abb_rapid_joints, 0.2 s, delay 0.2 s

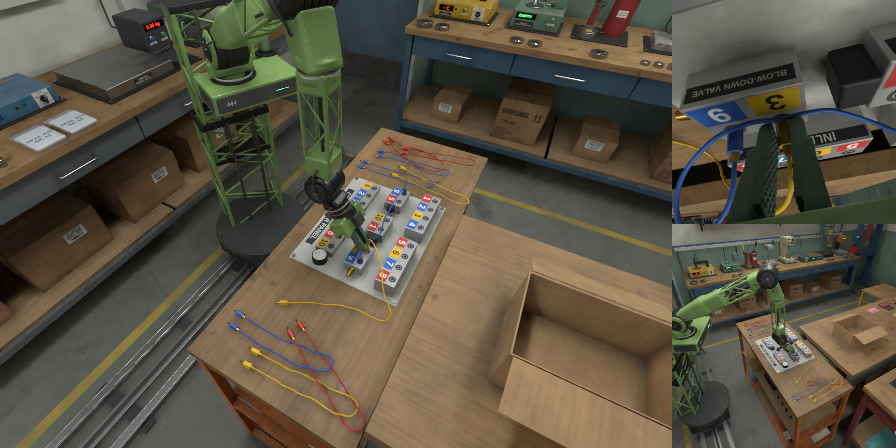R joints 2 59 118 -31 -33 1, 862 40 53, 50 26 -82, -47 88 -1, 13. Torso joints 816. Base. Camera 1379 -407 883, -57 37 -73, 55 83 0
MoveAbsJ [2.0,59.3,118.5,-31.1,-32.6,1.3], vmax, fine, tool0;
g_MoveTo 13.0;
Set_torso [816.0];
Set_base [0.0,0.0,0.0];

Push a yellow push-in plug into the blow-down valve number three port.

MoveAbsJ [2.0,59.4,118.4,-31.3,-32.6,1.5], vmax, fine, tool0;
g_MoveTo 0.3;
Set_torso [814.9];
Set_base [0.1,-0.1,0.0];
